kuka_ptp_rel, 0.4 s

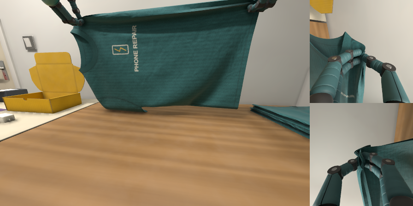R joints 84 83 -23 121 45 -83 -116, 607 -317 395, 94 -14 -32, -30 11 -95, 0, tips 0 -5 142, 12 8 145, -12 8 145. L joints 115 89 -70 101 -120 44 49, 698 301 392, 94 -13 -33, 32 -5 95, 0, tips 0 8 143, 12 -7 144, -12 -8 144. Torso joints 406. Base. Head 0 15. Camera 192 0 182, 97 0 -26, 0 -100 0

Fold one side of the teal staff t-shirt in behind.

R: PTP_REL {A1 -6.26, A2 4.85, A3 2.96, A4 8.42, A5 3.63, A6 -1.12, A7 5.96}
R: GRIP(0.2)
L: PTP_REL {A1 -3.18, A2 5.73, A3 0.26, A4 8.98, A5 -0.32, A6 1.03, A7 3.63}
